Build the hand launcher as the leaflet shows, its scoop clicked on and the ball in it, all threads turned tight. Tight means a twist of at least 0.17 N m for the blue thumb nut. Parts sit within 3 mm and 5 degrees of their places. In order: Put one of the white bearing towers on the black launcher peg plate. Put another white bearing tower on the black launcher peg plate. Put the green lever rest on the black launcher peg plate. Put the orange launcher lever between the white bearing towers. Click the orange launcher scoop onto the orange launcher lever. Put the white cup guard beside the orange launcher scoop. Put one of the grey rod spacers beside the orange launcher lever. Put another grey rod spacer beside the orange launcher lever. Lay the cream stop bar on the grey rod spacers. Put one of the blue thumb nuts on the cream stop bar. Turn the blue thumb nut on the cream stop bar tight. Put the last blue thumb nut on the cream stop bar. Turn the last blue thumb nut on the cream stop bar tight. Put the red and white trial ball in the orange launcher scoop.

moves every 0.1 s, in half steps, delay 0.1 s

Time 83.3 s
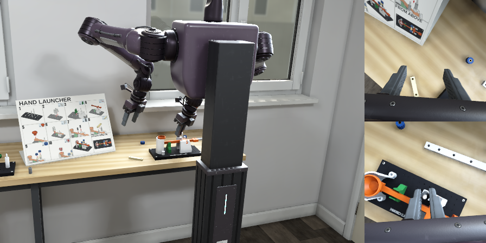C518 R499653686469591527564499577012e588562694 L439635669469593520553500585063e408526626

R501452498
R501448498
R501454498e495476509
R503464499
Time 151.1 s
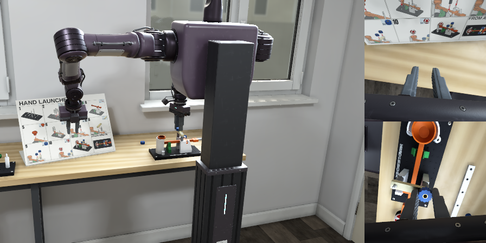C518 R499647686500600500446500584022e558532697 L384635627484593534591500541023e412532541

R503498499500610500500
R503498499500610500500
R503498499500610500500
R503498499500612500500
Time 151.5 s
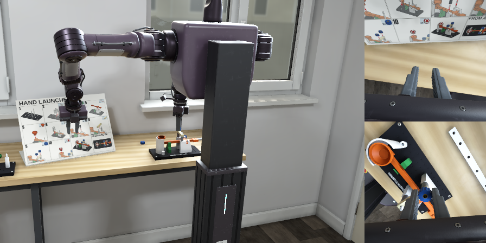C518 R499647686500600500517500599022e562540698 L384635627484593534591500541023e412532541

R503498499500612500500
R503498499500610500500e506528496
R503498499500610500500
R503498499500612500500
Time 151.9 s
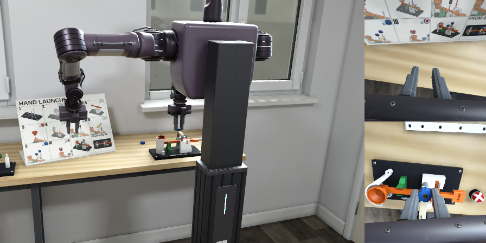C518 R499647686500600500586500551022e566547698 L384635627484593534591500541023e412531541

R503498499500612500500e496506499
R503498499500612500500
R503498499501612498500e494498500
R503498499500612500504e494496500
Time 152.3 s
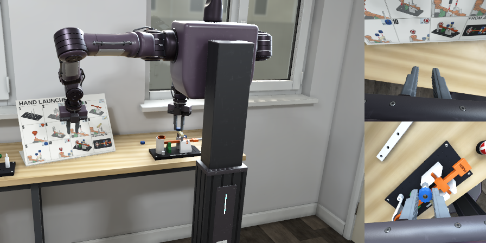C518 R499647686500600500591500459023e567551697 L384636627484593534591500541023e412532541

R503498499500614500500e496494501
R503498499500614500500e496502499
R503498499500614500500e496504499
R503500499500612500500e496502499
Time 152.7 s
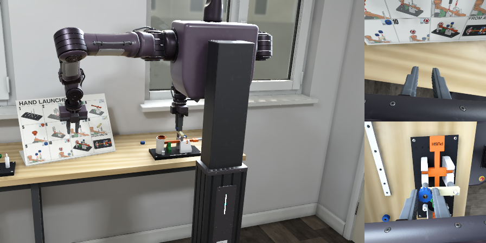C518 R499647686500600500528500404023e567550697 L384635627484593534591500541023e412531541

R503500499500612500500e496502499
R503498499500612500500e496496501
R502498501500586500500e496496501
R502498501500542500500
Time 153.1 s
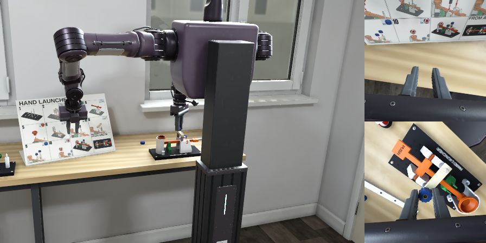C518 R499647686500600500455500410024e567550697 L384635627484593534591500541023e412531541

hold
hold
R503498499502528501504
R503498499502550501500
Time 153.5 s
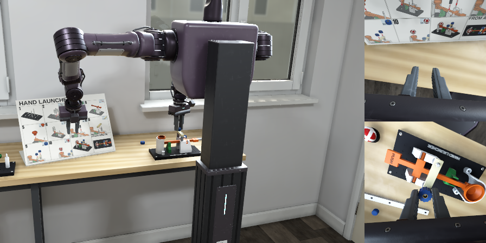C518 R499647686500600499432500427022e567550697 L384635627484593534591500541023e412531541

R503500499500536500500
hold
hold
hold
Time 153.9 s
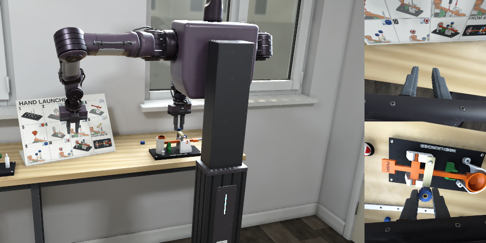C518 R499647686500600500417500445023e567552697 L384635627484593534591500541023e412531541

hold
R503500499500506500500
R503500499500512500500
R503500499500514500500e496496501
R503500499500512500500
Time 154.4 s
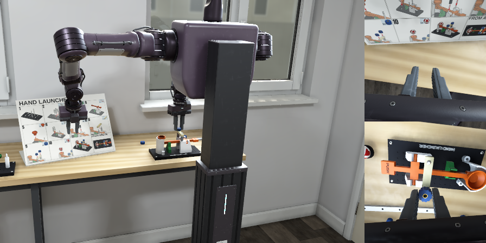C518 R499647686501600500414500449023e567552697 L384635627484593534591500541023e412531541

R503500499500508500500
R503500499500506500500
R503500499500506500500
hold
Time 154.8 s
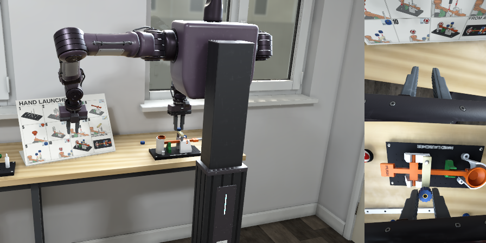C518 R499647686501600500411500454023e567552697 L384635627484593534591500541023e412531541

R503498499502504501500
R503498499502506501500
R503498499500506500500
hold
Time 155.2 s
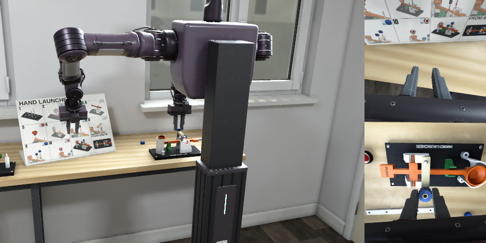C518 R499647686500600500410500457023e567552697 L384635627484593534591500541023e412531541

R503500499500504500500
R503500499500506500500
R503500499500506500500
hold
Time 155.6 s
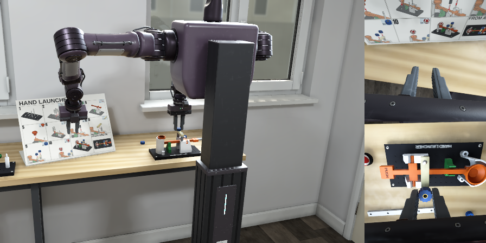C518 R499647686501600500409500460023e567552697 L384635627484593534591500541023e412531541

hold
R503498499500502500510
R503498499500502500508
hold
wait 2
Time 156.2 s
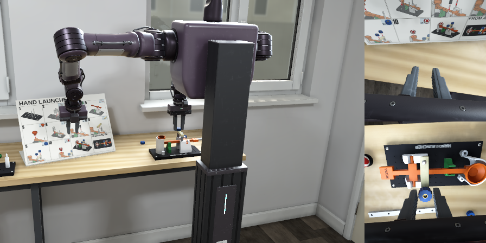C518 R499647686501600500408501461033e567553697 L384635627484593534591500541023e412531541

R503500499
R503500499499474502500
R503500499499428502500
R503498499500398500500
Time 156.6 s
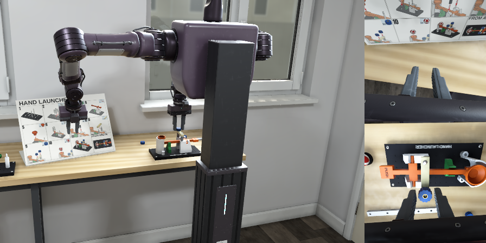C518 R499647686501600500409500458031e567552697 L384635627484593534591500541023e412531541

R503498499500388500500e483466505
R503498499500414500485
R501498498500460500500
R503498499500490500500
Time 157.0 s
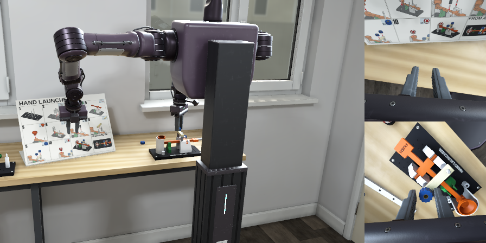C518 R499647686501600500466500406031e565546698 L384635627484593534591500541023e412531541

hold
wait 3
R503500499502500501492
hold
hold
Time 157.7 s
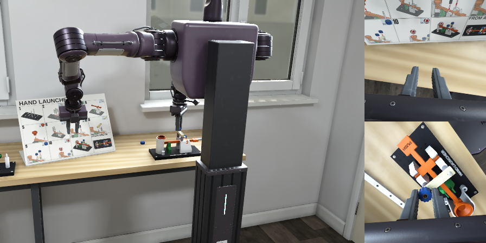C518 R499647686501600500471500404022e565546698 L384635627484593534591500541023e412531541

R503500499500508500500
R503500499500516500500
R503500499500520500500
R503500499500520500500
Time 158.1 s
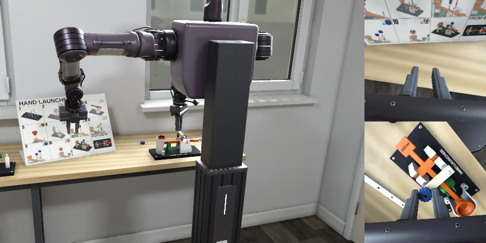C518 R499647686501600500465500406022e565547698 L384635627484593534591500541023e412531541

R503498499500494500500
hold
hold
hold
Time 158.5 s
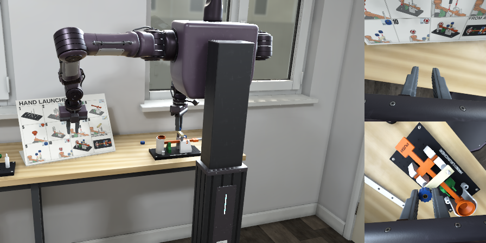C518 R499647686501600500465500406022e565547698 L384635627484593534591500541023e412531541

hold
R503498499500498500510
R503498499500498500509
hold
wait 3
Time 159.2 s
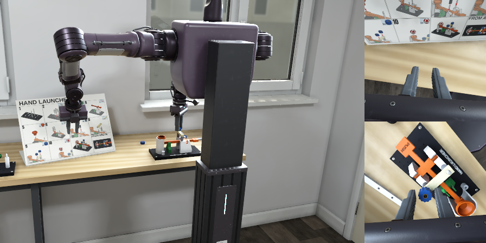C518 R499647686501600500466500406032e565547698 L384635627484593534591500541023e412531541

R503490499 L509500505499504502521
R503468499 L522506521494514504500
R513452505502492501500 L540514537491526507500
R533448514505480498500e524458509 L555520555487536508500
R558458523508466494500e531438509 L565522568484544509500
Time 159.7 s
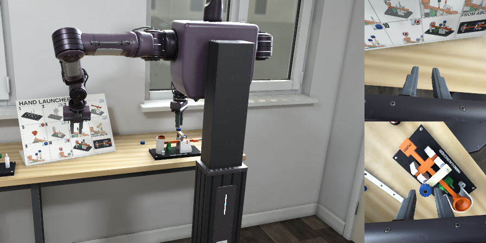C518 R500641686501600500468501405031e567544699 L388637632485594532595504531023e408532546

R583478534510448491500e540438506 L568522571485546512500
R599494539510438489500e554452502 L569524569486548510500
R603500539511436487500 L570524567485548507500
R602500541512436483500 L569524569485548507500
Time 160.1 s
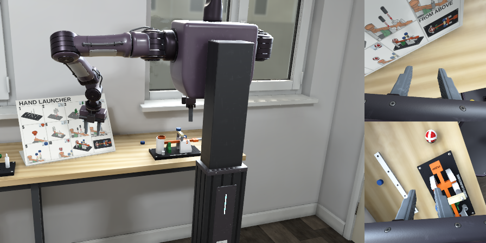C518 R517635694505599509505509400031e577531700 L402643648489596525599513495044e399537566

R602500543510438482500e562486492 L569526569485548507500
R600500542507438479500 L567524568487548506500
R602500541508436477500 L568524571488548504500e515518620
R599500537508438477500e571494481 L566524570488548504500e527518622
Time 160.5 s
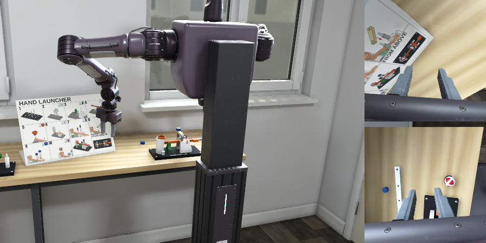C518 R539635704511597520552512416031e592527698 L417649664492598518589515457044e397542592

R595498536506442477500e579512475 L566522570488548504500e537518617
R582500531504452478500e569516474 L568524571489546502500e547518612
R558500523502466484500e548516479 L566524572489546500500
R534498512501480490500e531514485 L561522573490546499500
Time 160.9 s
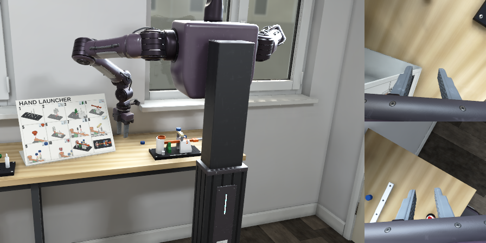C518 R559635712516594531584503446031e609528693 L432655680495599511567512427044e405546618

L559522574490546499500
R501498498 L557522571492544499500
L557522567492540497500
L548518557494534498500
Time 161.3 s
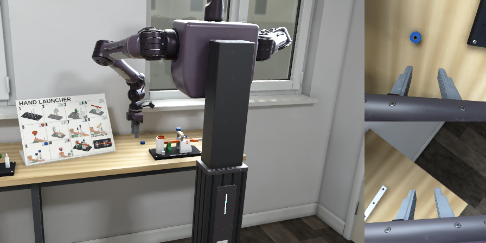C518 R564635714517593533589499454031e613529691 L445661697498600504537504407044e420549638

L533510539496524499500
L518504521498514499500
R499498497
L499500497
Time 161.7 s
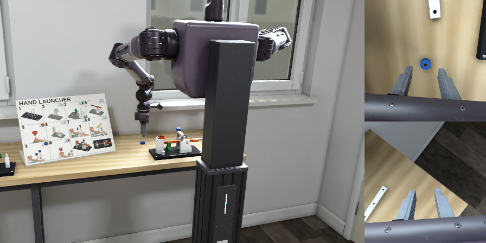C518 R564635714517593533589499454031e613529691 L453664707499600500519500402044e434552648

hold
hold
hold
L499498497
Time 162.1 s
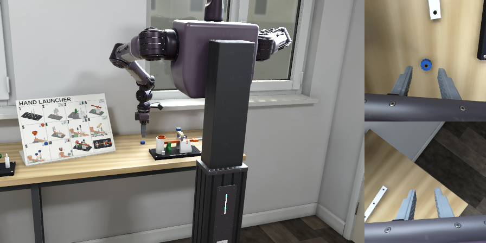C518 R564635714517593533589500454031e613529691 L453664708500600500518500402044e434552648

R499498497 L495498496
R497498497
hold
hold
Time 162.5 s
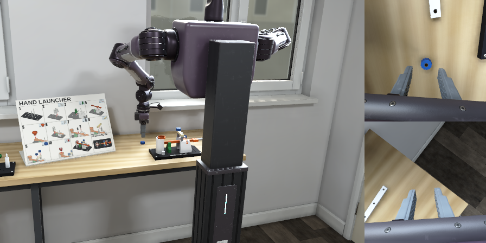C518 R564635714517593533589500454031e613529691 L452664707500600500518500402044e434552648

hold
L499512496
L500528494
L500538494
L498538495501500498500
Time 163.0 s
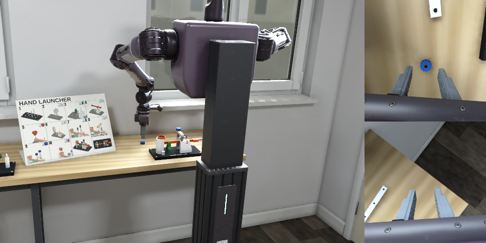C518 R564635714517593533589500454031e613529691 L452666707500600500518500402044e435554648

L499530496
L499520496
L499510496
hold
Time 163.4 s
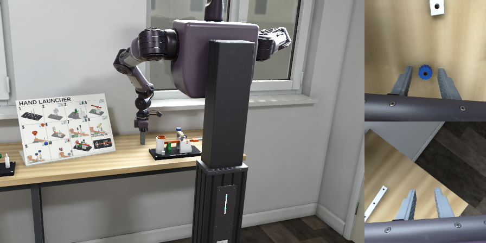C518 R563635714517593533589500454031e613529691 L452674707500600500518500402044e439559648

L499498497
L499498497500500500460
L499498497500500500460
L499498496500500500460
hold
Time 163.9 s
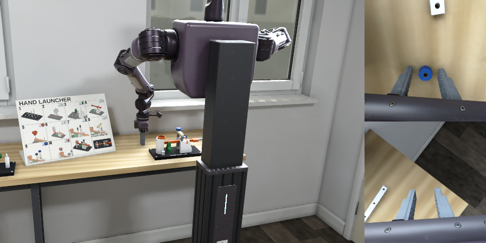C518 R564635714517593533589500454031e613529691 L452675707500600500518500402044e439559649

L499498497500500500466
hold
hold
hold
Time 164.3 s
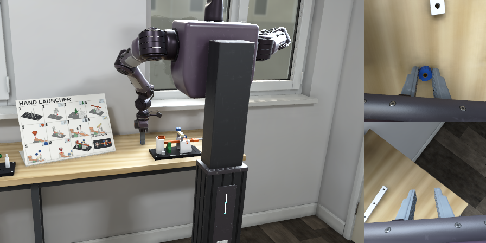C518 R564635714517593533589500454031e613529691 L452675707500600500518500402023e440559649

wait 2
L499476496
L502450494500498500500
L504426489500480500500
L512410479500458500500
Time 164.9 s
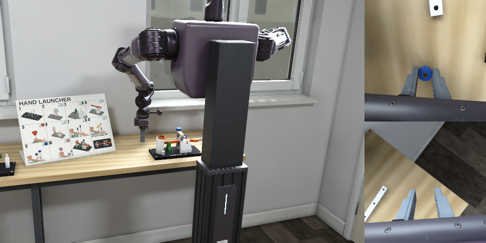C518 R564635714517593533589500454031e613529691 L452670707500600500518500402023e436556648

L517404470500442500500
L518404466498434499500
L518406466498432499500
L520406467498432499500
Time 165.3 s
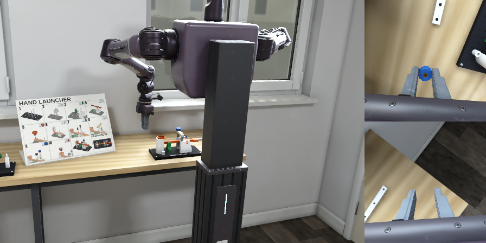C518 R563635714517593533589500454031e613529691 L456649701500600501556500417023e424547642

L520406467498432499500e479454488
L521408465497430501500e486432493
L521406465497430501500e493424495
L523408466498432499500e499420496
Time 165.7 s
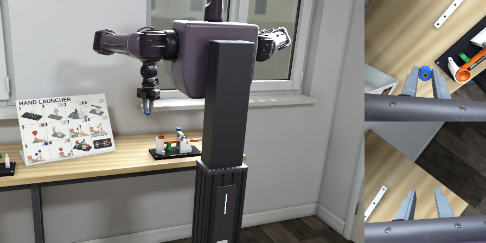C518 R563635714518593533589499454031e613530691 L460631695501600501587500451023e418537638

L522416468498430499500e504422495
L522430468498430499500e508428494
L523444470498432499500e514436496
L526458475498432499500e518440498
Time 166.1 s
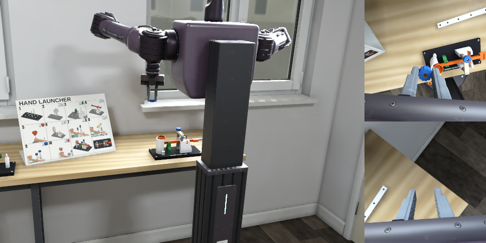C518 R564635714518593533589500454031e613529691 L465612689500600501600500502023e417519636

L525472477500432500500e523452502
L526484480500432500500e514476503
L528496480500430500500e509500510
L528504482498430499500e515492512
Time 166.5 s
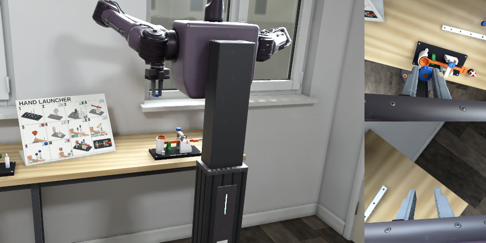C518 R564635714518593533589499454031e613529691 L471603683500600500582500558023e420509635

R499498497 L527512484498432499500e516496514
L529520485500432500500
L530528487500432500500
L530536487500432500500
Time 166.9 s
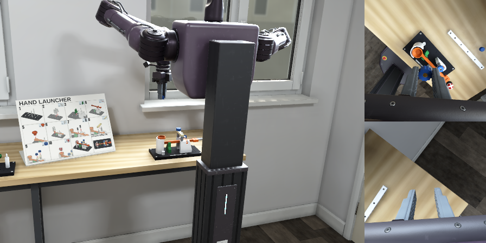C518 R563635714517593533589500454031e613529691 L478606680500600500541500591023e423510638

L529540489500432500500
L530542487500432500500
L530542487502432501500e519536524
L529542489502430501500e518532521
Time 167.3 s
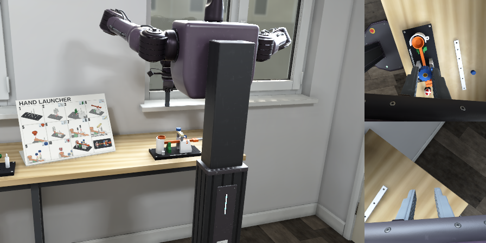C518 R563635714517593533589500454031e613529691 L485615678500600499489501599023e426519644

L529542489500430500500
L532542488500432500500
L531540490500432500500
L529542489501432498500
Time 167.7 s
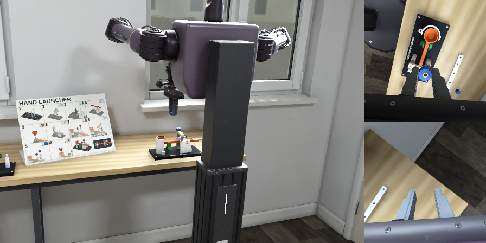C518 R564635714517593533589500454031e613529691 L492625676500600500440500580023e430527648

L530542487501432498500
L529540489500432500500e527540514
L529540489500436500500
L525536490502442501500
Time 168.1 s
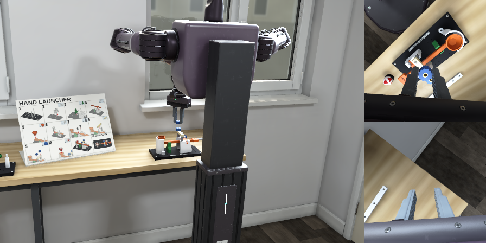C518 R563635714517593533589500454031e613529691 L499635674500600500408500538023e435538652

L518526492502456501500
L513516494501472498500
L506508496501486498500
L499502496500496500500
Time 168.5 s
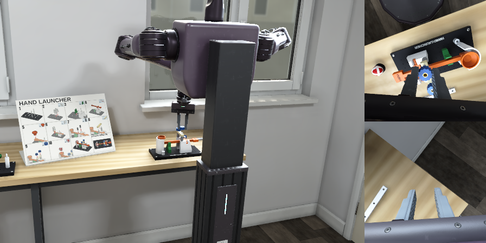C518 R564635714517593533589500454031e613529691 L503641673500600500400500507023e439545652

hold
L499498497500500500500
L499500497
L498508499
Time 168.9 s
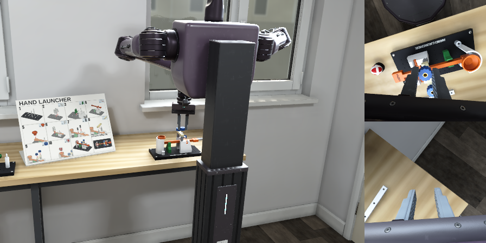C518 R564635714517593533589500454031e613529691 L504641673500600500400500503023e439545653

L498516499
L498514499
L498510499
L499508497
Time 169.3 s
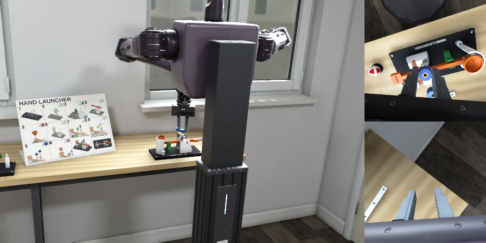C518 R564635714517593533589500454031e613529691 L504644673500600500400500503023e439547652

L499508496
hold
L499500497
hold
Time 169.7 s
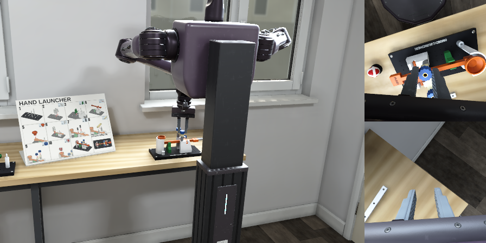C518 R564635714517593533589500454031e613529691 L504646673500600500400500503023e440548652

hold
L499500497500548500500e510482508
L499500497500596500500
L499500497500608500500
L499500497500610500500e515464512
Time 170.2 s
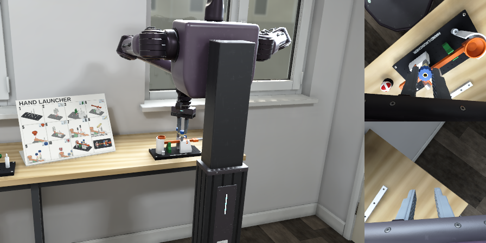C518 R564635714517593533589500454031e613529691 L504646673500600500408500538023e441544654

L499500497500612500500
L499500497500610500500
L499500497500610500500e522464510
L499500497500610500500
